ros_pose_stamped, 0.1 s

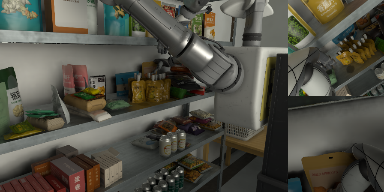R 783 -215 1172, 39 63 -67, 92 -30 26, 45, tips 14 20 134, 25 81 135, 6 82 135, -11 82 131. L 316 119 1318, 0 0 -100, -100 0 0, 104, tips 9 10 133, 25 -112 135, 6 -113 135, -11 -113 131. Camera -288 898 1334, 69 -69 -21, -70 -71 1
right_pose: {position: {x: 0.7834, y: -0.2147, z: 1.1724}, orientation: {x: -0.708, y: -0.576, z: -0.386, w: 0.133}}
right_gripper: {position: 0.0449}
right_thumb: {thumb_x: 0.0136, thumb_y: 0.0203, thumb_z: 0.1340}
right_index: {index_x: 0.0247, index_y: 0.0813, index_z: 0.1351}
right_middle: {middle_x: 0.0064, middle_y: 0.0815, middle_z: 0.1352}
right_ring: {ring_x: -0.0112, ring_y: 0.0819, ring_z: 0.1314}
left_pose: {position: {x: 0.3162, y: 0.1188, z: 1.3176}, orientation: {x: 0.707, y: -0.707, z: 0.000, w: 0.001}}
left_gripper: {position: 0.1037}
left_thumb: {thumb_x: 0.0088, thumb_y: 0.0099, thumb_z: 0.1331}
left_index: {index_x: 0.0249, index_y: -0.1125, index_z: 0.1348}
left_middle: {middle_x: 0.0065, middle_y: -0.1125, middle_z: 0.1353}
left_ring: {ring_x: -0.0114, ring_y: -0.1133, ring_z: 0.1313}

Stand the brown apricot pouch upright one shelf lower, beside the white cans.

right_pose: {position: {x: 0.7831, y: -0.2144, z: 1.1728}, orientation: {x: -0.708, y: -0.577, z: -0.386, w: 0.133}}
right_gripper: {position: 0.0448}
right_thumb: {thumb_x: 0.0136, thumb_y: 0.0213, thumb_z: 0.1340}
right_middle: {middle_x: 0.0064, middle_y: 0.0818, middle_z: 0.1352}
right_ring: {ring_x: -0.0112, ring_y: 0.0808, ring_z: 0.1314}
left_pose: {position: {x: 0.3164, y: 0.1187, z: 1.3175}, orientation: {x: 0.707, y: -0.707, z: 0.000, w: 0.001}}
